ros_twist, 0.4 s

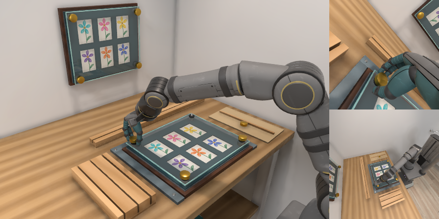R 578 167 50, -1 -1 -100, 100 -6 -1, 27, tips 11 19 104, 20 59 105, 5 59 105. Base. Camera 12 585 511, 64 -62 -45, -68 -73 2

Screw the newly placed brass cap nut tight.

twist: {linear: {x: -0.001, y: 0.002, z: -0.001}, angular: {x: 0.00, y: 0.02, z: 1.58}}
gripper: {position: 0.028}
thumb: {thumb_x: 0.002, thumb_y: 0.001, thumb_z: 0.000}
index: {index_x: 0.000, index_y: 0.000, index_z: 0.000}
middle: {middle_x: 0.000, middle_y: 0.000, middle_z: 0.000}
cmd_vel: {linear: {x: 0.000, y: 0.000}, angular: {z: 0.000}}
